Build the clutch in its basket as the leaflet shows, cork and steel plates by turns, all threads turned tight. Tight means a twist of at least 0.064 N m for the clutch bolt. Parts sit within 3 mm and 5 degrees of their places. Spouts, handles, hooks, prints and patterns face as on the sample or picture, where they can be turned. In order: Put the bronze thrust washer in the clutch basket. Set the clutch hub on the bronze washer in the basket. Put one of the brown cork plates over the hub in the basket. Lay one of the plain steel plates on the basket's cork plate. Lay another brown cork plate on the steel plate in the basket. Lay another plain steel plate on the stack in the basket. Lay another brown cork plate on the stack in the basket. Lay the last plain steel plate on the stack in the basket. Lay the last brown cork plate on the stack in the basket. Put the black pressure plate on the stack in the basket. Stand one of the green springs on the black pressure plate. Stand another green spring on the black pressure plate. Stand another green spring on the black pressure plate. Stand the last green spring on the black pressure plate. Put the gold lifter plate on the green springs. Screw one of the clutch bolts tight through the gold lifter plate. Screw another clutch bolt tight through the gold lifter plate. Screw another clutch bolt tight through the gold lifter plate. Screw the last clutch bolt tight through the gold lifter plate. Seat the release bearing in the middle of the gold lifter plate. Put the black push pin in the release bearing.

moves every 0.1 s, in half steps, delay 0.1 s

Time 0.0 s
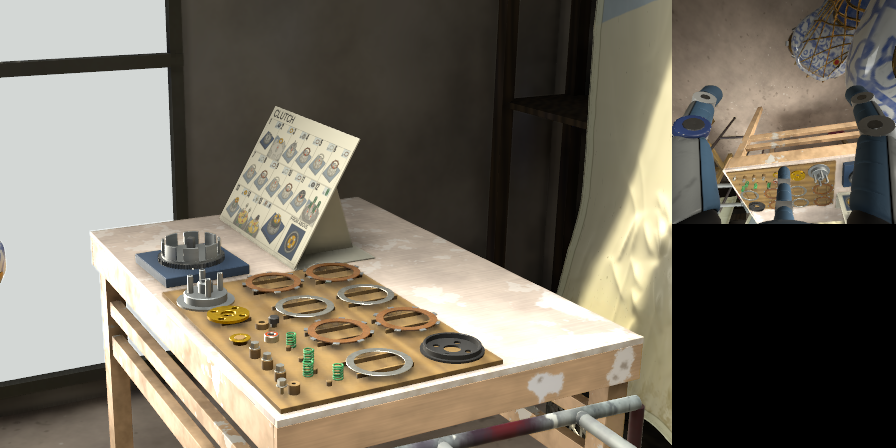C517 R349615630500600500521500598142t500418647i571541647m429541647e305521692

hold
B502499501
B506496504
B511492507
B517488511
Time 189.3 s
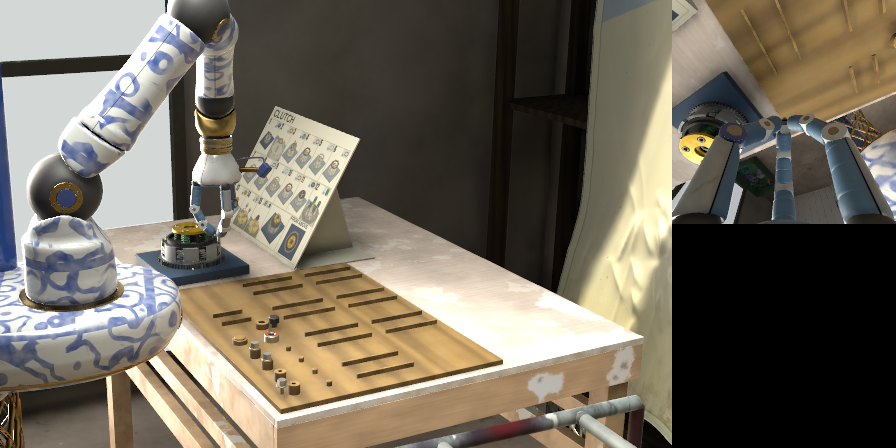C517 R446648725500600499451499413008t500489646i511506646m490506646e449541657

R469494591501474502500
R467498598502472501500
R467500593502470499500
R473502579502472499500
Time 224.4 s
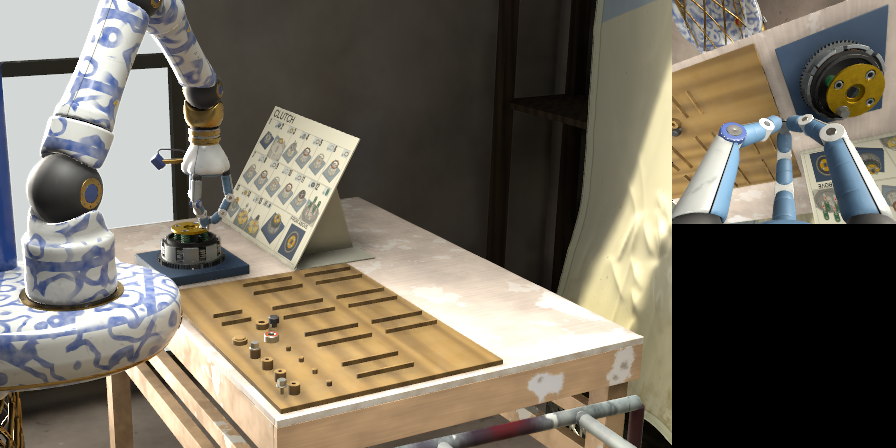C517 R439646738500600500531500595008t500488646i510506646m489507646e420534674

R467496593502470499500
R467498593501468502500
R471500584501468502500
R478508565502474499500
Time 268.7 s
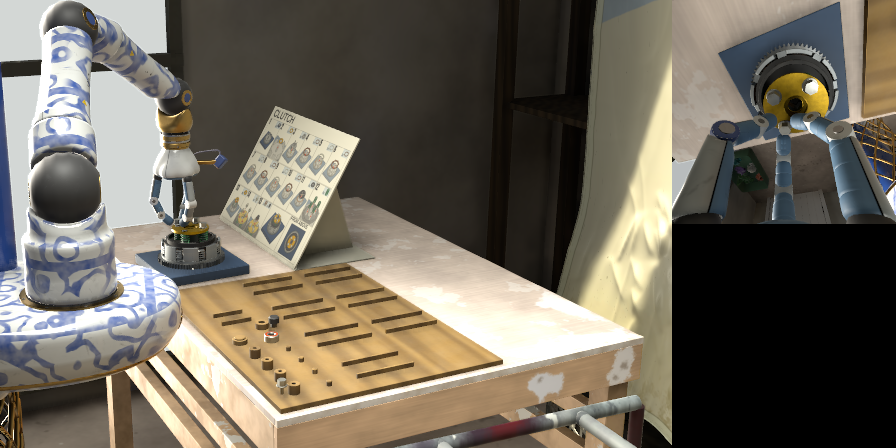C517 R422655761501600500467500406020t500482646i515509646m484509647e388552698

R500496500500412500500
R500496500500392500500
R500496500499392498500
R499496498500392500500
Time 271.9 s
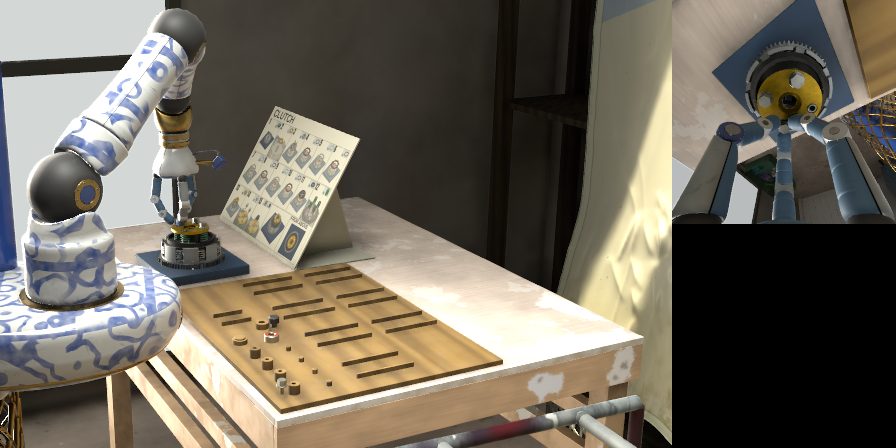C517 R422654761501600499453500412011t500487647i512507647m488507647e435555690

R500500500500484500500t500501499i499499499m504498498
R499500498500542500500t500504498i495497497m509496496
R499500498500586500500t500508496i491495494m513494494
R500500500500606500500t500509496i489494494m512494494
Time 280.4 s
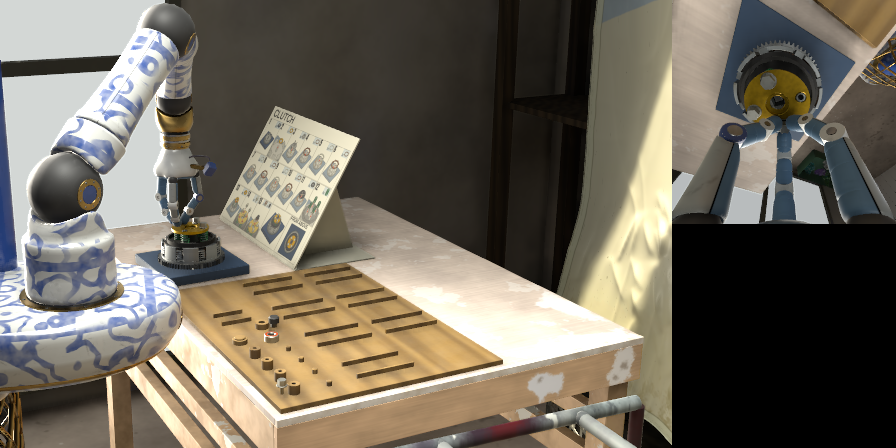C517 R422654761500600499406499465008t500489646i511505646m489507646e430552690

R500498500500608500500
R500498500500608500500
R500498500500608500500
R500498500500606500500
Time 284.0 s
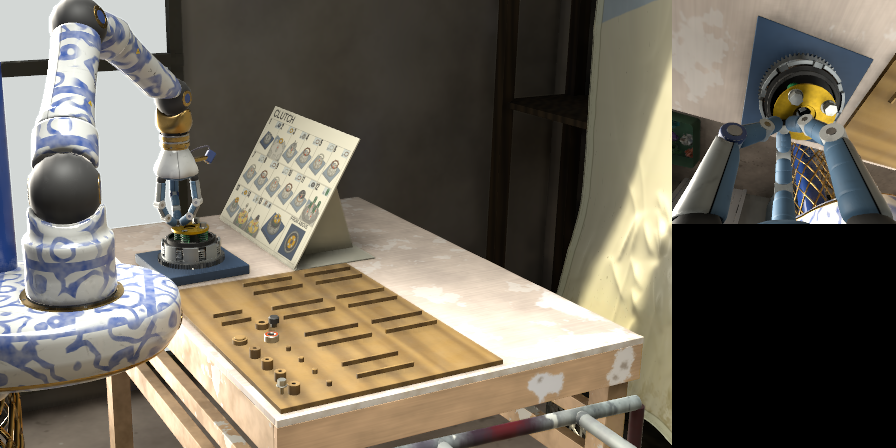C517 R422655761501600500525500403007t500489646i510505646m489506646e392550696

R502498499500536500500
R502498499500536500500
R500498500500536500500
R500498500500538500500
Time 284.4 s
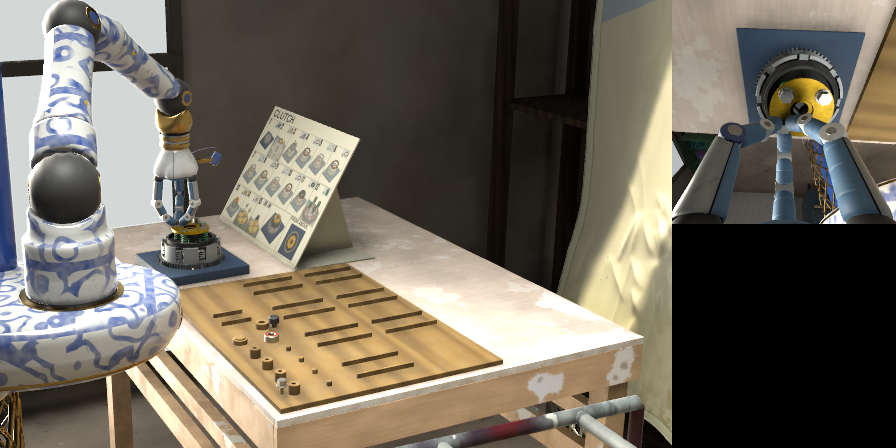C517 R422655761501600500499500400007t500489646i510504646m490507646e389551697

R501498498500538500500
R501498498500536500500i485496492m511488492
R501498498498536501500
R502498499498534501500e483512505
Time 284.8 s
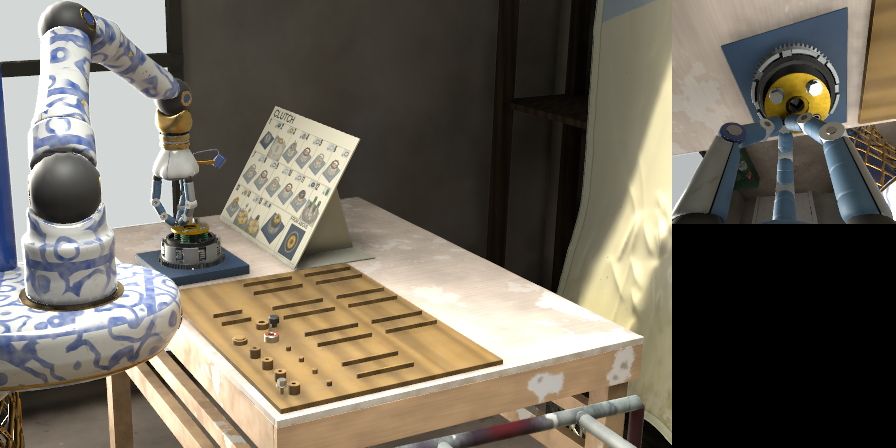C517 R422655760501600500472500404007t500489646i511504646m490508646e387552698

R502498499500522500500i484498492m510487492
hold
Rm509485492
hold
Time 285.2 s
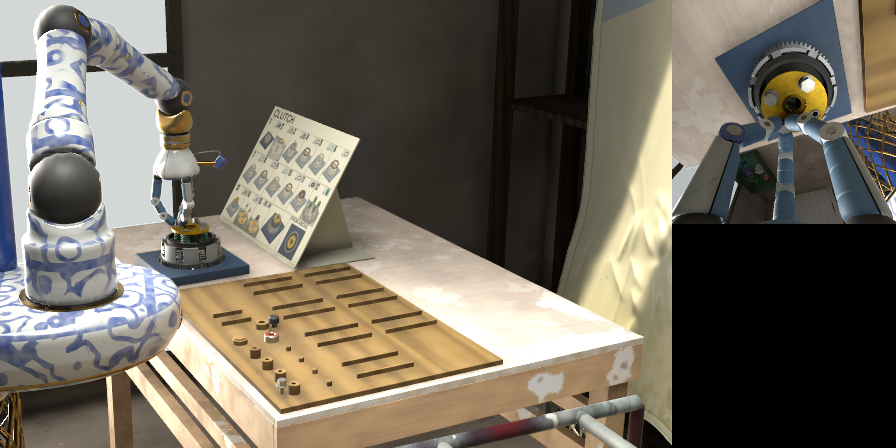C517 R422655760501600499460500408007t500489646i511504646m490509646e385554698

hold
R500500500i484499492m509484492
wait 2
Rt500510495i485498493m510486492
Rt500505498i493500497m505493497
Rt500499500i501500500m501500500
Ri501501500m499500500
Rt500498500i501501500m498500500
Rt500498500i501502500m498500500
Rt500497500i503502500m497501500
Rt500496500i504504500m495501499
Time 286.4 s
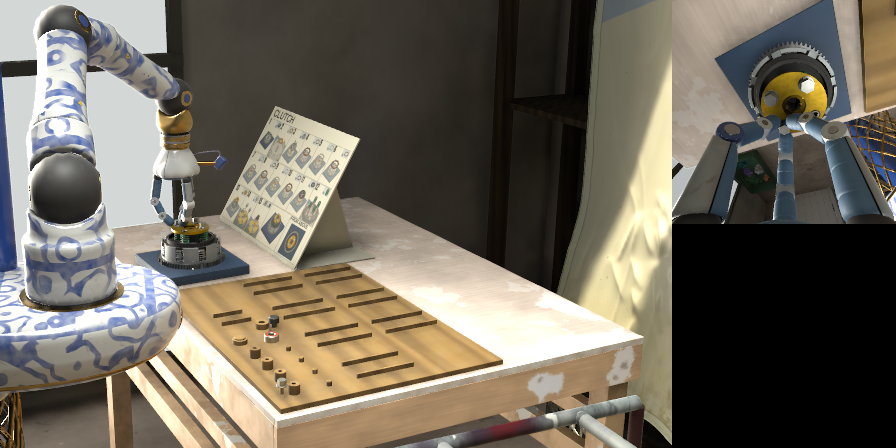C517 R422655760501600499460500408013t500486646i513505646m487510647e385554698

Rt500496500m496500500
Rm498499500
Ri501502500
Rt500499500
hold
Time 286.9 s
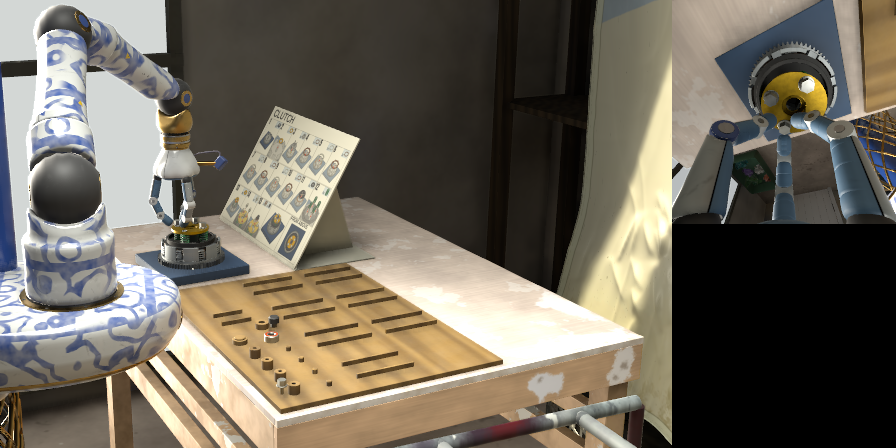C517 R422655761501600499460500408021t500481646i516509646m484510646e385554698

hold
R499486498e491498497
R503474495e486496494
R507474481500492500500e492486486
R514482462500484500500e501472477
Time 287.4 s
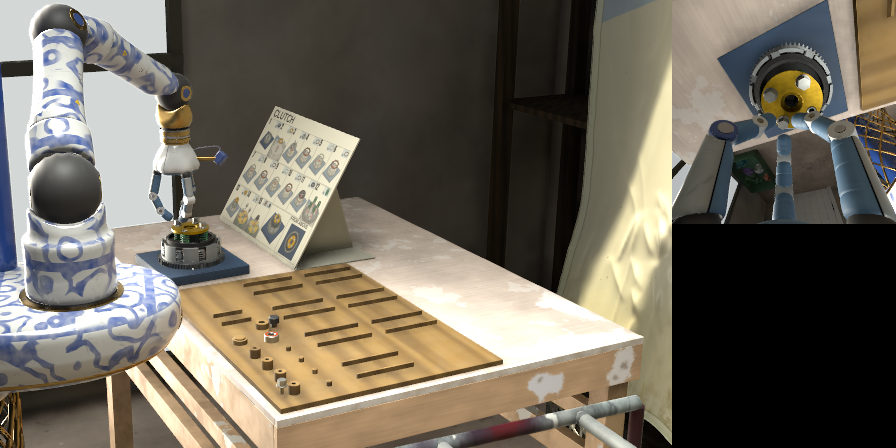C517 R423652760501600499460500408022t500481646i516509646m484510646e383553698

R524490441500476500500e511460467
R533496421500468500500e520454461
R538500409500466500500
R536502406500466500500
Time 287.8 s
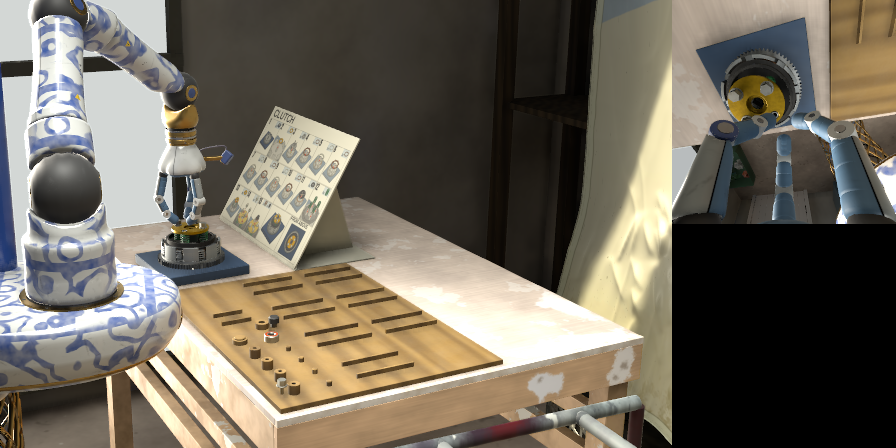C517 R428650746501600500479500402022t500481646i516509646m484510646e385545691

R533502415498472501500
R529504429498476501500
R524504441498472499500
R522504441499468498500
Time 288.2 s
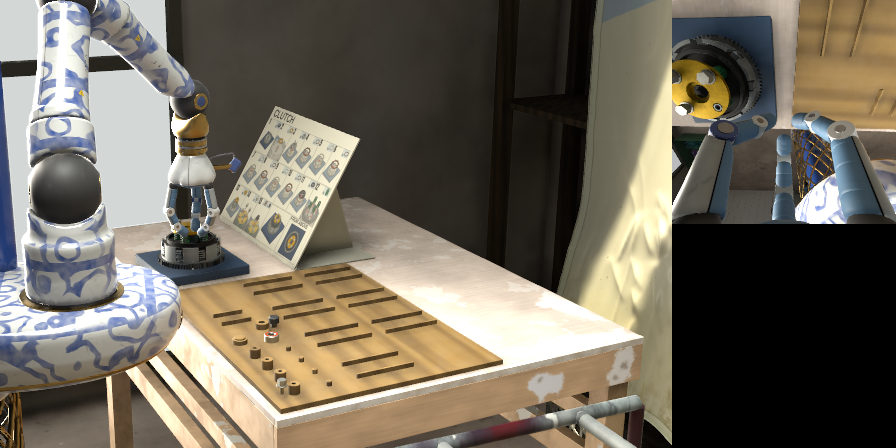C517 R434651729500600500500500400022t500481646i516509646m484510646e391537682

R526506432499464498500
R533508421500462500500
R535508414498462501500
R536508410498464501500
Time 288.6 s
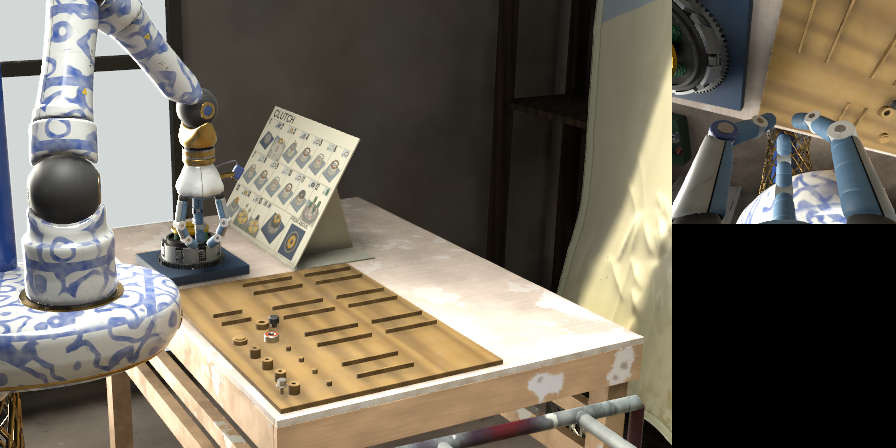C517 R440652714500600501527500404022t500481646i516509646m484510646e397532675

R536510410499464498500
R536510410499462498500
R536508410498462499500
R536508410498462501500
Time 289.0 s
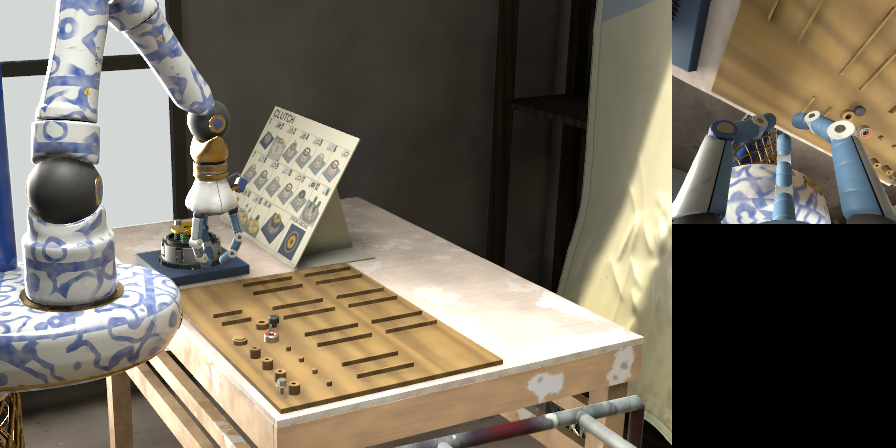C517 R448654694501600500552500415022t500481646i516509646m484510646e405528666

R536510410498462501500
R536510410499462498500
R536510412499462498500
R536510410498462499500
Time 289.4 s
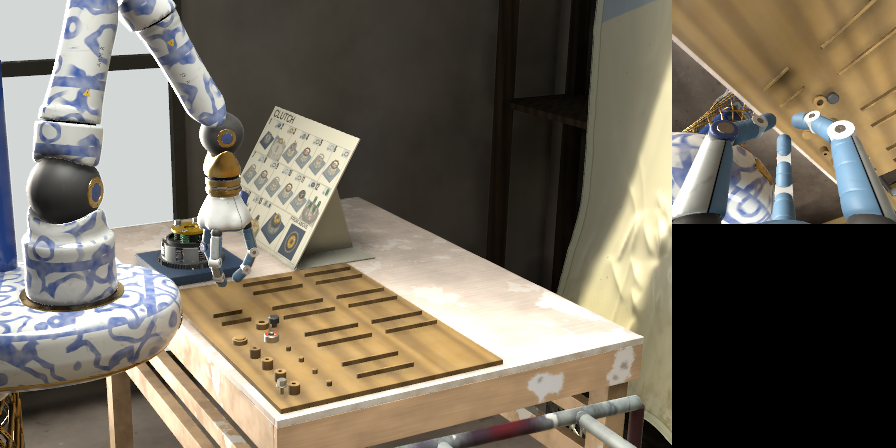C517 R455656675501600501574500432022t500481646i516509646m484510646e412526658

R536510410498462499500
R536508410498462501500
R536508410498460501500
R536510410498460499500
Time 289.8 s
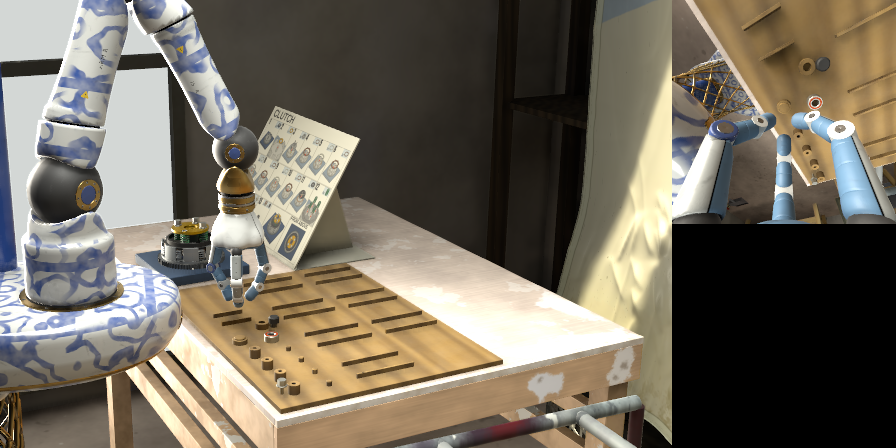C517 R462658656500600500589500455022t500481646i516509646m484510646e419525652

R536510412499462498500
R538510411499462498500
R538510409498462499500
R536508410498462499500
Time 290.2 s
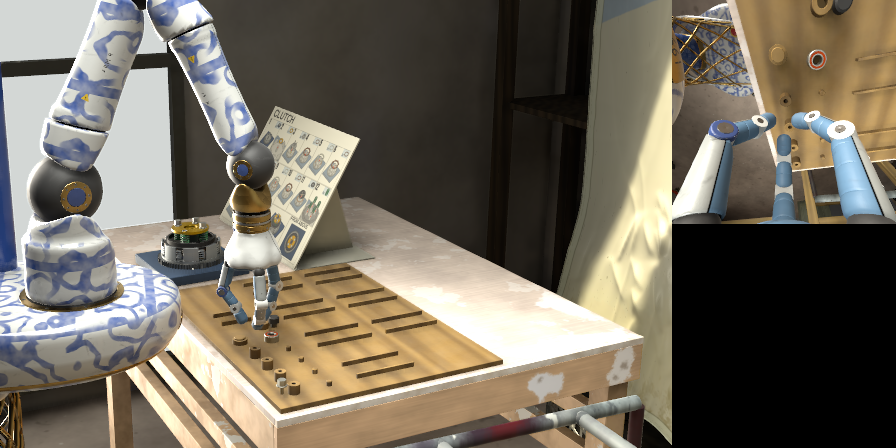C517 R470660637500600501598500482022t500481646i516509646m484510646e427527646

R534508411498462499500
R534508411498462499500
R531508422498468501500
R525508438498474501500
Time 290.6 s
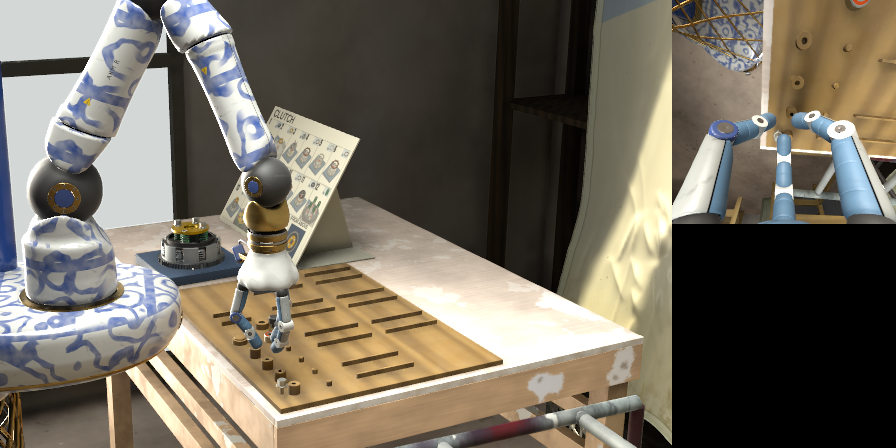C517 R477662618500600500600500510022t500481646i516509646m484510646e436530637

R518510455498478499500
R513514467499484498500
R507520481500492500500e525514493
R505524490
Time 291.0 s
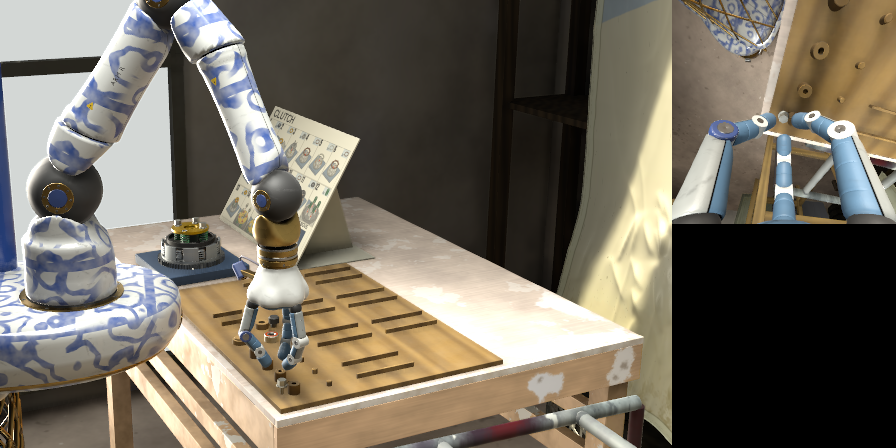C517 R481665609500600500597500523022t500481646i516509646m484510646e442533631

R501516498
R499506498
hold
hold
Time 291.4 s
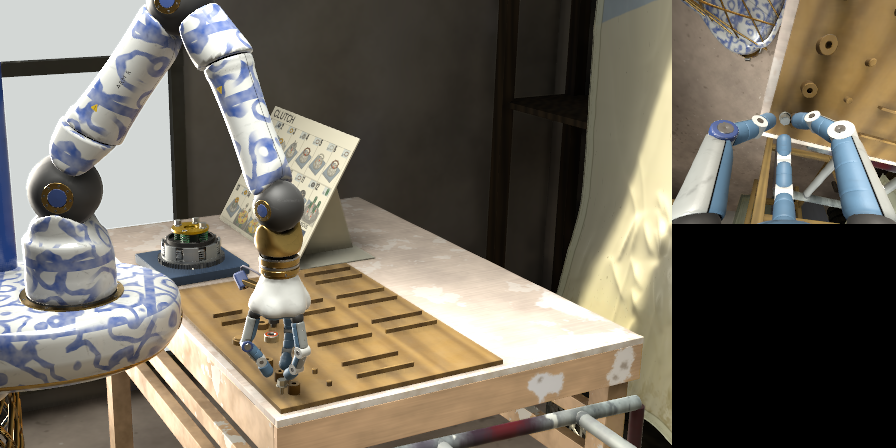C517 R481667608500600500597500524022t500481646i516509646m484510646e445535631

hold
R501508502499498498500
R502518501
R502522499498498501500
R500520500
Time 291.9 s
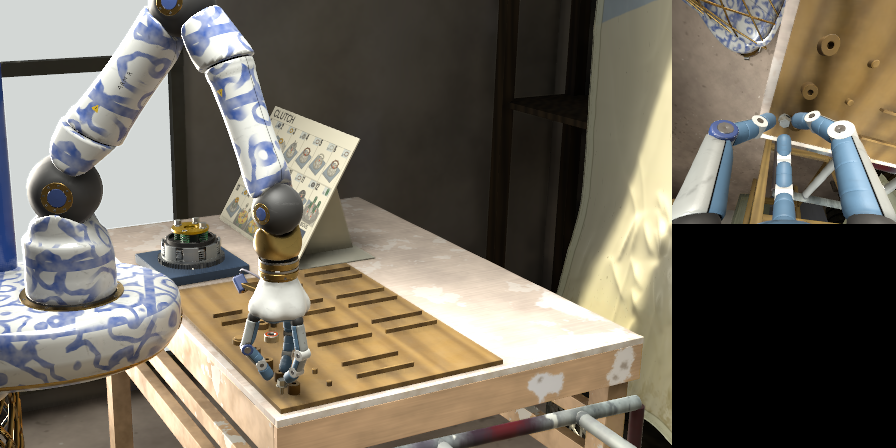C517 R481669608501600500597499525022t500481646i516509646m484510646e447536630

hold
R500504500
hold
Rt500505500i497498500m504498500
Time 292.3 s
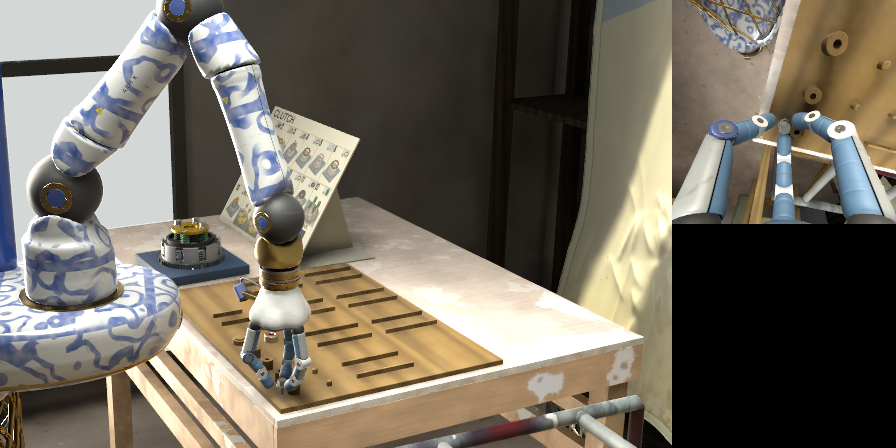C517 R481672608500600499597500525022t500481646i516509646m484510646e449537630

R500498500
Rt500505500i497498500m504497500
Rt500505500i496498500m504497500
Rt500505500m504497500
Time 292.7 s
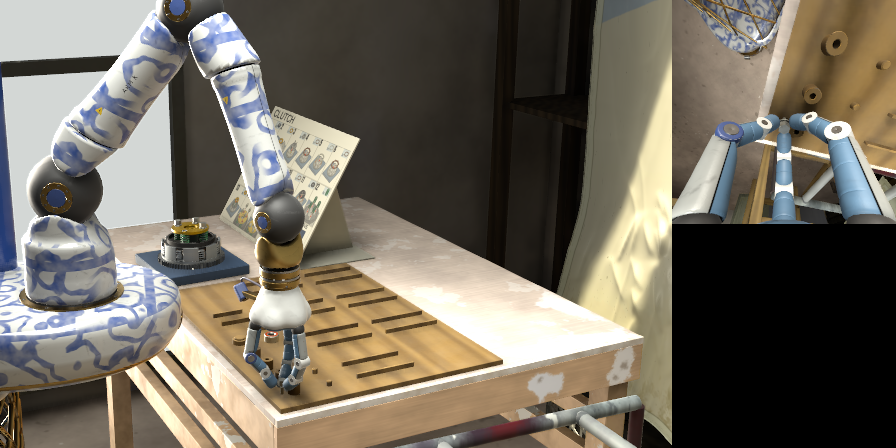C517 R481672608500600499597500525013t500486646i514508646m487507647e449537630

Rt500505500i496498500m505498500
Rt500501499i498499499m503499498
Rt500504497i494496496m507496495
Rt500506496i492495495m509495494
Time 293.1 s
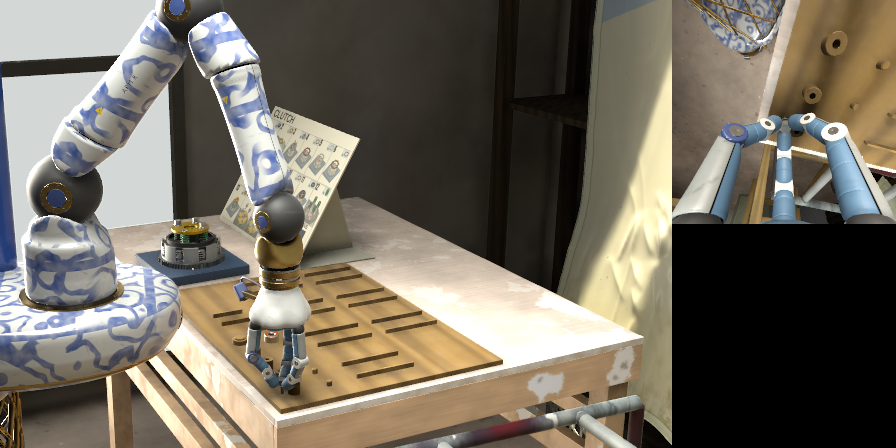C517 R481672608500600499597500525009t500488647i512507647m489506647e449537630

Rm508495496
Rm507496496
hold
hold
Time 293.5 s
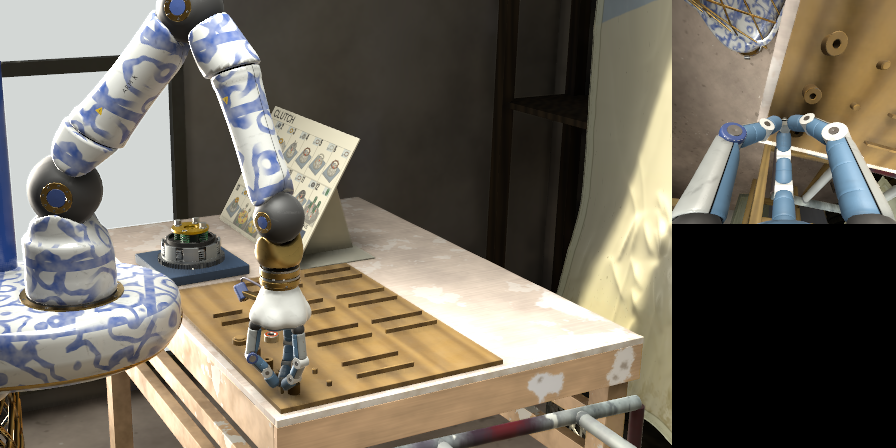C517 R481672608500600499597500525008t500489646i511507646m490506646e449537630

R500490500
R500482500
R500474500
R499470502
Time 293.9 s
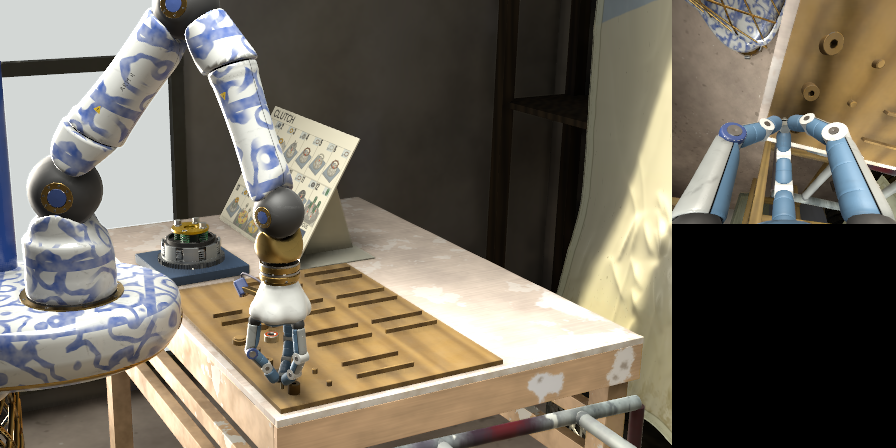C517 R481670608500600499597500525008t500489646i511507646m490506646e447536631

R498460507
R494454514502498499500
R488466524500490500500
R484482538500482500500
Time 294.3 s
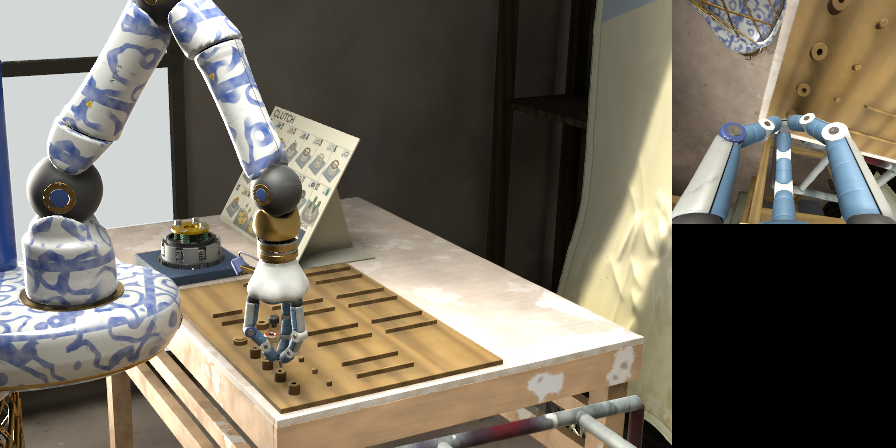C517 R480661610501600500596499526008t500489646i511507646m490506646e440532633

R478490561501474502500
R470490580501468502500
R463490592500464500500
R460490597500462500500
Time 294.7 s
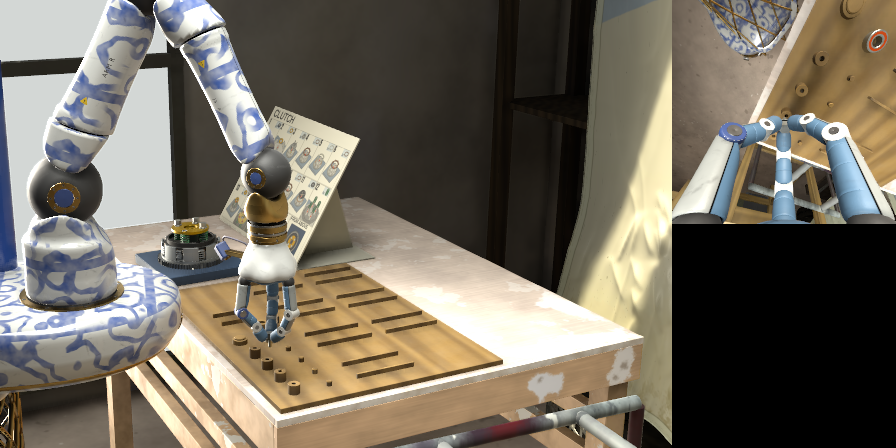C517 R475659624501600499589500545008t500489646i511507646m490506646e433528637

R461488599501462502500
R461488601501462502500
R461488601502462501500
R461488599502462501500
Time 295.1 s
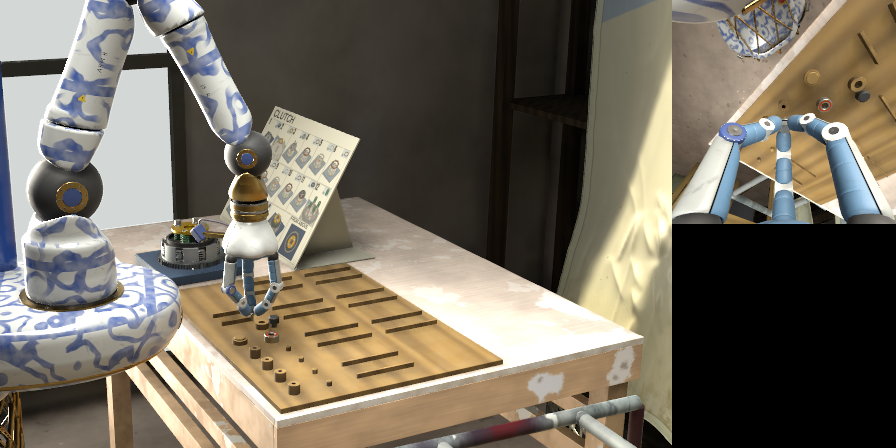C517 R467656646501600499573500569008t500489646i511507646m490506646e424525642

R461488599502462501500
R461488601502460499500
R461488601501460502500
R461488601501462502500
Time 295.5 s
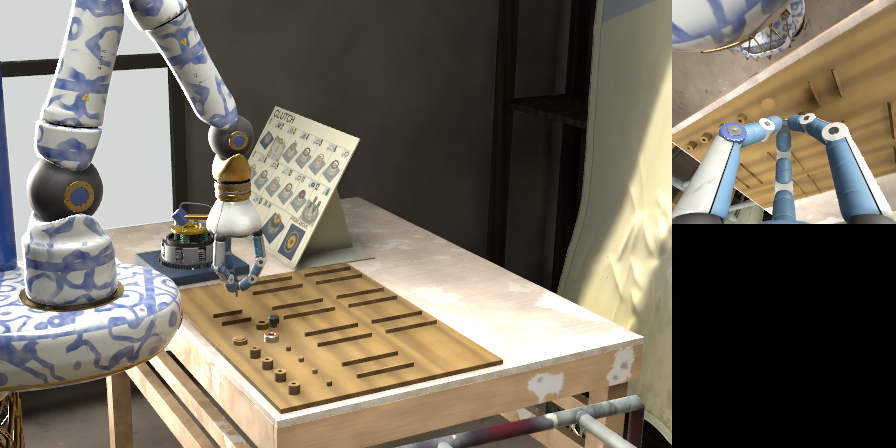C517 R459654667501600499550500587008t500489646i511507646m490506646e418524645

R461488601502462501500
R461488599502462501500
R461488601502462501500
R462488603502462501500i494495496m507497496
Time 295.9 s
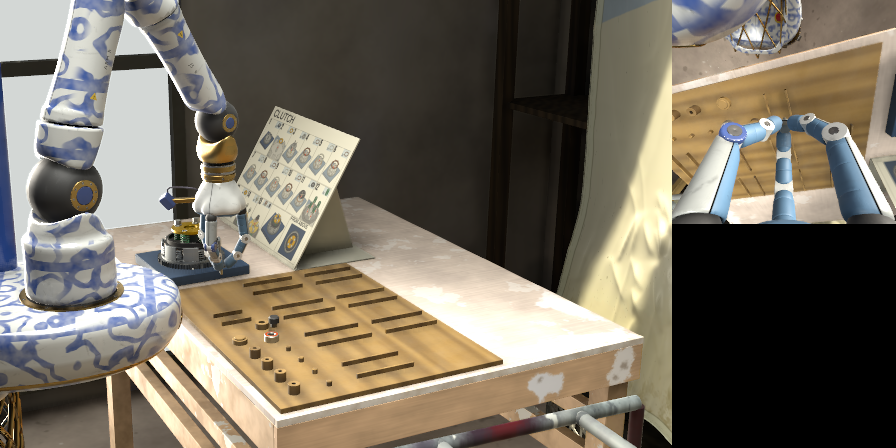C517 R450651688501600499524500597008t500489646i511507646m490506646e416524651

R461488601501460502500e496512541
R463488599501460502500
R465488592502462501500
R468490583502464499500
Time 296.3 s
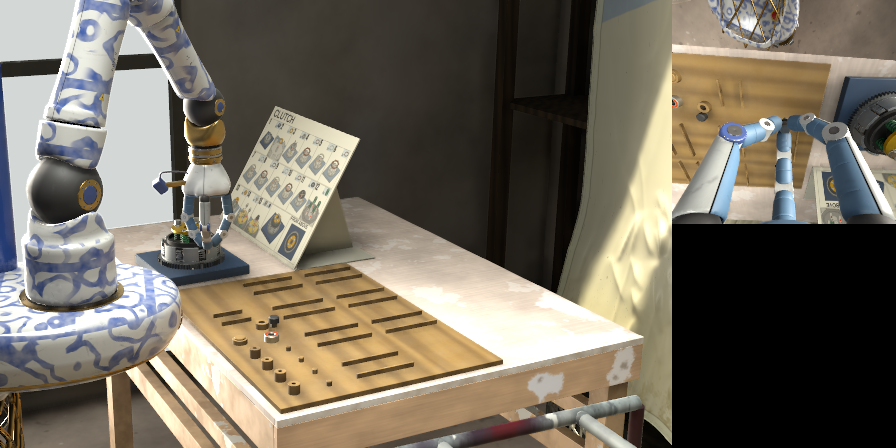C517 R442649710500600499495501600008t500489646i512506646m490506646e415527659

R473492571502468499500
R475494564502470501500
R472496573501472502500
R466496589500474500500
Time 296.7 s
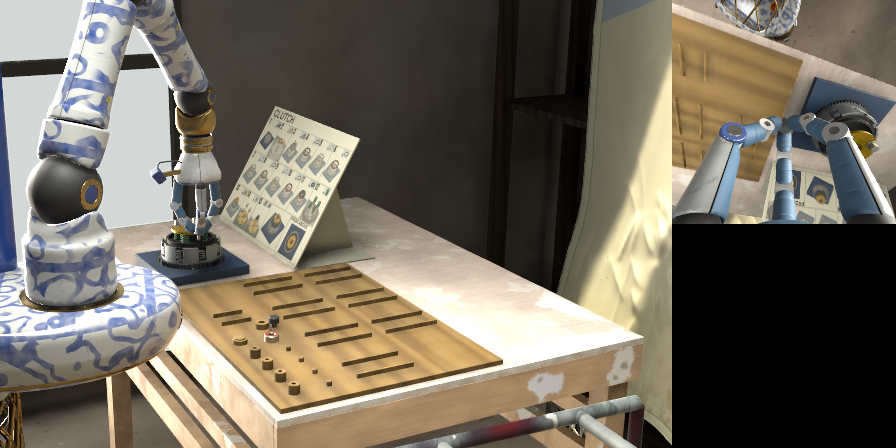C517 R436647725500600500472500596008t500489646i512506646m490506646e416530667

R462498597502470499500
R463498592502466499500
R470502576502470499500
R477506557502476501500
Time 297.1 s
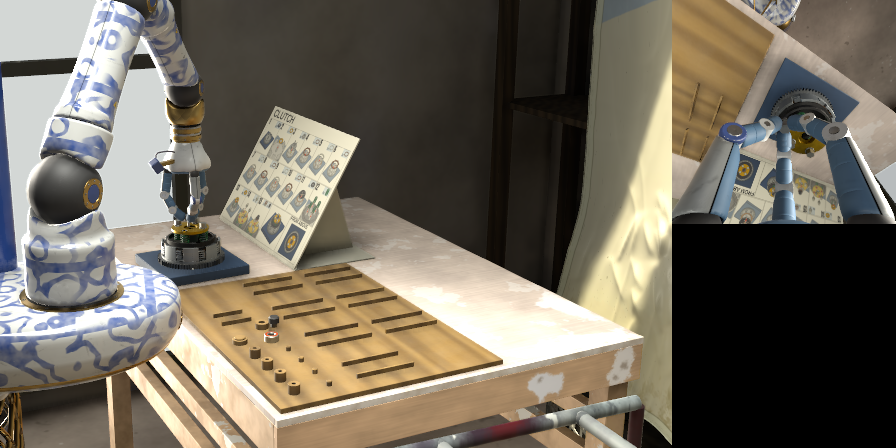C517 R429647745500600500451500587008t500489646i512506646m490506646e417536678

R487514533502486501500
R494520516
hold
R501504502
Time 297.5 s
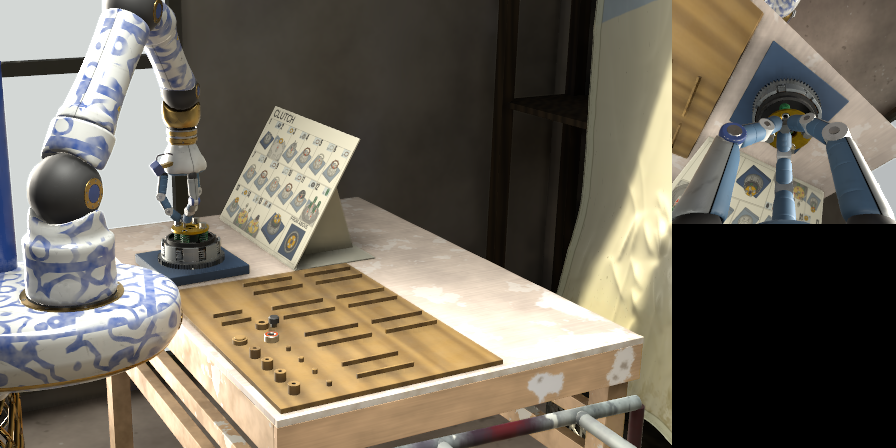C517 R426650752500600500443500582008t500489646i512506646m490506646e418541684

hold
hold
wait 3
Ri493495496m506496497
R501500502503500497500
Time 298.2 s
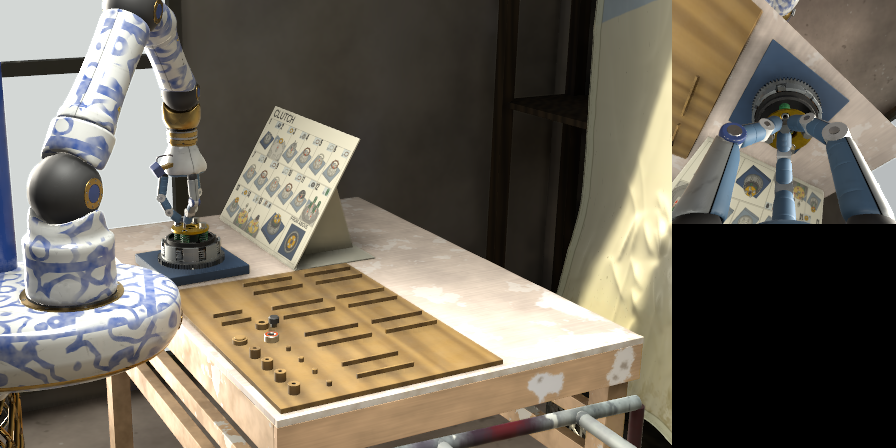C517 R426651752500600501444499583008t500489646i512506646m490506646e418541685

hold
R500500500501500498500
R500504500
R500508500
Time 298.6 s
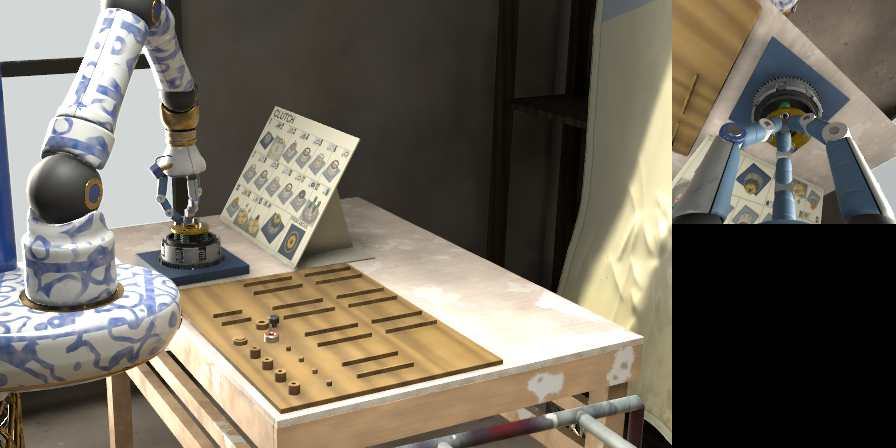C517 R426651752501600502444499583008t500489646i511506646m489506646e417541684

R500508500
hold
hold
R500502500500458500500t500509495i490494494m510494494
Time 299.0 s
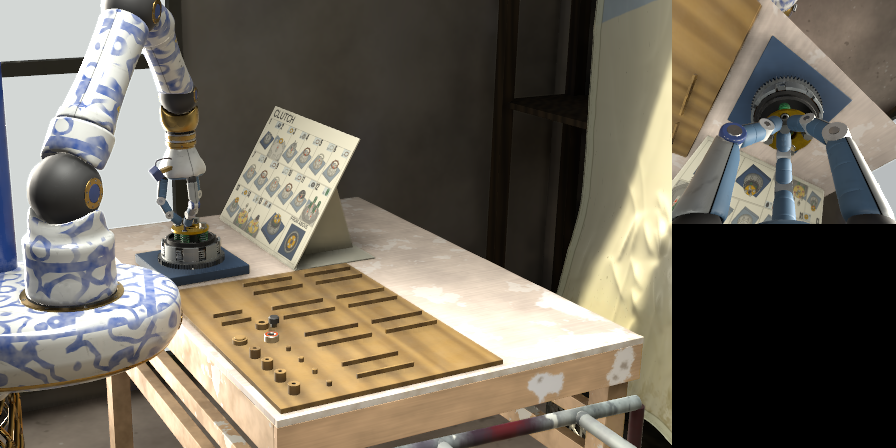C517 R426652752501600502444499583008t500489646i511506645m489506646e417541685

R501504502500416500500t500510495i488493494m512494494
R501504502500400500500
R498504501500398500500i489492493
R496506501500396500500e525508499
